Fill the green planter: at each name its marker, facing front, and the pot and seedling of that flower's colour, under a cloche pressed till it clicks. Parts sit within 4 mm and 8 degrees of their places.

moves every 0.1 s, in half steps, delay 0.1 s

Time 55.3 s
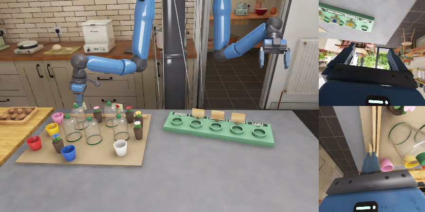C530 R397630485479598499508500400002e471593532 L631588484482567428597500476094e593595569

R520438498509486507500
R534434497515476513500
R552438496524464518500
R570448494530454524500
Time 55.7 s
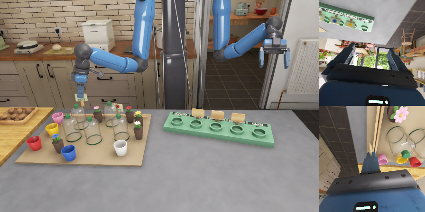C530 R402616485471596503522509403002e472593532 L630587484482567428597500476094e593595569

R584458491534444525500
R592466491538438527500
R596474490538438527500
R595480488536438523500
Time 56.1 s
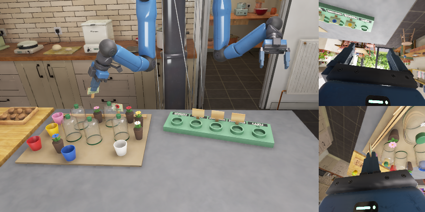C530 R421607483449586510554541427002e482595538 L631588484482567428597500476094e593595569

R597486486534438519500
R601494484529438514500
R603506482522438504500
R605514482518438495500
